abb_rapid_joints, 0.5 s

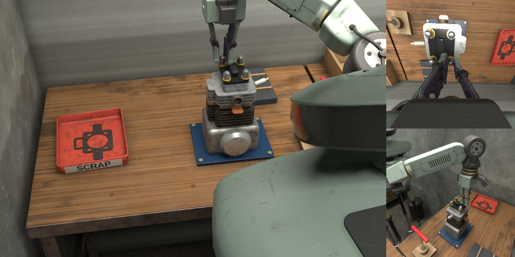R joints 45 121 -78 75 -62 108 44, 750 -8 247, 0 0 -100, 10 99 0, 13. Torso joints 606. Base. Camera -133 288 846, 73 -19 -66, -26 -97 -2
MoveAbsJ [45.1,120.9,-77.6,75.0,-61.6,108.1,43.8], vmax, fine, tool0;
g_MoveTo 13.3;
Set_torso [605.6];
Set_base [0.0,0.0,0.0];

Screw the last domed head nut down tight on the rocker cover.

MoveAbsJ [45.8,121.7,-78.5,75.4,-60.8,107.2,107.4], vmax, fine, tool0;
g_MoveTo 6.9;
